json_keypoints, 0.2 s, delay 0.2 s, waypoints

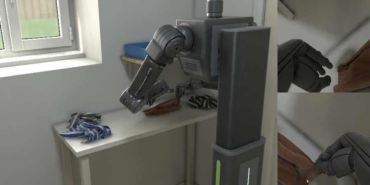R 501 -187 880, 37 0 -93, 93 0 37, 0, tips 13 36 105, 18 43 106, 3 40 106, -11 38 102, -24 40 92. L 516 11 872, 33 -3 -94, -94 2 -33, 8, tips 9 -28 102, 22 -50 108, 3 -48 105, -11 -50 102, -24 -51 92. Base. Camera -828 902 1420, 82 -50 -29, -53 -85 -3
{"right": {"points": [457.1, -187.0, 991.2, 492.2, -186.8, 876.0, 510.7, -186.8, 883.4], "thumb": [12.8, 35.6, 105.0], "index": [18.0, 43.3, 105.9], "middle": [3.3, 40.1, 106.3], "ring": [-10.8, 38.5, 102.1], "little": [-23.5, 39.5, 91.6]}, "left": {"points": [476.8, 14.3, 985.7, 502.7, 10.9, 867.7, 529.5, 10.4, 877.0], "thumb": [9.0, -28.3, 101.7], "index": [21.7, -50.3, 107.5], "middle": [2.9, -48.3, 105.5], "ring": [-10.7, -49.6, 101.9], "little": [-23.5, -50.5, 91.9]}, "base": [0.0, 0.0, 0.000]}

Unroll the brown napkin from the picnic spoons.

{"right": {"points": [434.3, -184.9, 991.9, 469.9, -184.9, 876.9, 488.5, -184.9, 884.4], "thumb": [18.3, 73.3, 80.5], "index": [14.9, 21.1, 94.0], "middle": [4.7, 28.2, 99.2], "ring": [-10.8, 39.3, 102.0], "little": [-23.5, 40.3, 91.6]}, "left": {"points": [478.4, 19.0, 986.9, 497.6, 13.9, 866.9, 534.8, 12.4, 879.4], "thumb": [10.5, -24.4, 102.7], "index": [20.4, -55.2, 106.5], "middle": [3.1, -54.3, 105.3], "ring": [-10.7, -55.1, 101.9], "little": [-23.1, -57.0, 91.9]}, "base": [0.0, -0.1, 0.000]}
